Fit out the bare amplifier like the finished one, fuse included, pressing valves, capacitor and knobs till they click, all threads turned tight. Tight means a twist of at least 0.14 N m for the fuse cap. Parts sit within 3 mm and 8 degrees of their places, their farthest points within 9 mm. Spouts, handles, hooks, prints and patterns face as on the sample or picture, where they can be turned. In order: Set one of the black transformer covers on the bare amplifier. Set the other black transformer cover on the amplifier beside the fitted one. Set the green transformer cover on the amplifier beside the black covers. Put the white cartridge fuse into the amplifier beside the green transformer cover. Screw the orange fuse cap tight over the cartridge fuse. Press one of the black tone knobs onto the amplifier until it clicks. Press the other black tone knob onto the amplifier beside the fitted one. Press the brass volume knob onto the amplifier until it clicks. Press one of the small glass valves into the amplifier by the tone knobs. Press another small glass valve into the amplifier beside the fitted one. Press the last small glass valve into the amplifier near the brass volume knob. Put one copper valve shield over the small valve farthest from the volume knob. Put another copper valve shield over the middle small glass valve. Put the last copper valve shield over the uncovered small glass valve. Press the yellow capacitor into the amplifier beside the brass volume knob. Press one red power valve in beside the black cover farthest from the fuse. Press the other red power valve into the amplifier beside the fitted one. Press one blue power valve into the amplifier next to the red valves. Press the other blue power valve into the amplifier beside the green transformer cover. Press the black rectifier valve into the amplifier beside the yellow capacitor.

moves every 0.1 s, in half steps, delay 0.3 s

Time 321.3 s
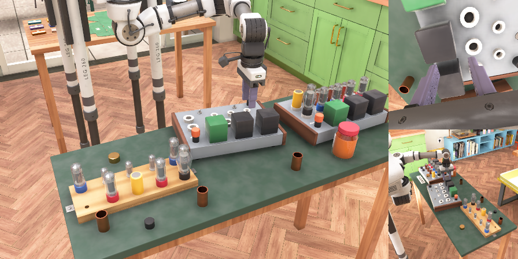C533 R540647508501600501474499597044e526589597

R448516402
R445516404
R443516405
R439516408
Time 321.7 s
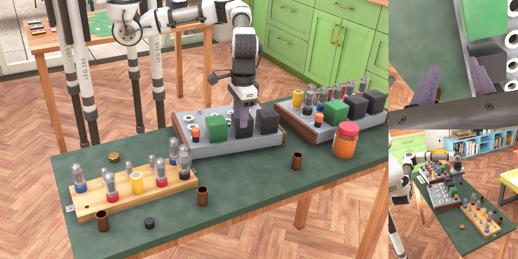C533 R531651486501600501474499597044e528591575

R436518411
R431516413
R428516416
R426516420
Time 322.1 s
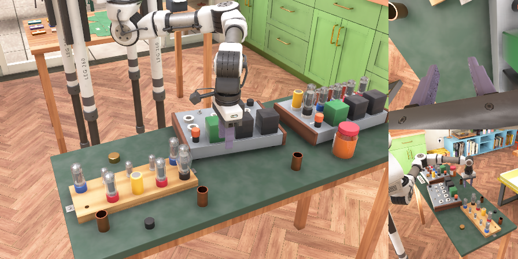C533 R519654465501600501474500597044e524593555

R424516421
R421516422
R418516425
R416518429
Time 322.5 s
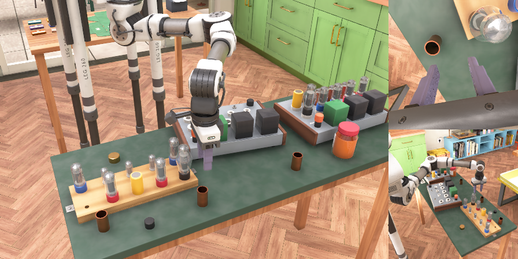C533 R504658447501600501474500597044e516596535

R415526432
R418542440
R427554450
R453560467
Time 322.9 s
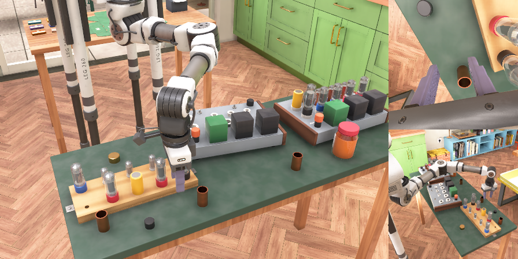C533 R488661432501600501474500597044e503599518

R479554483
R493532495
R498510499
hold
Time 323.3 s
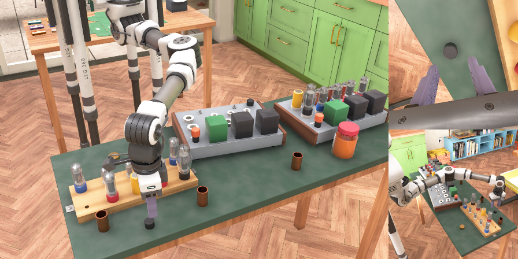C533 R471672419501600501474500597044e490605507

hold
R502514501
R502526501
R500530500
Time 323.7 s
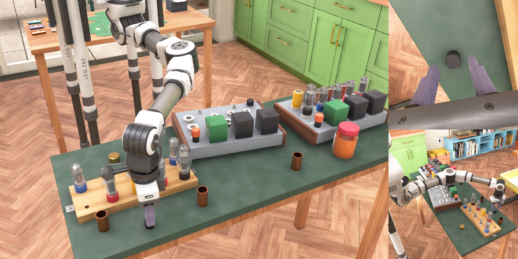C533 R470676419501600500474500597044e489607506

R499526502500500500460
R499518502500500500460
R500508500499500502460
hold
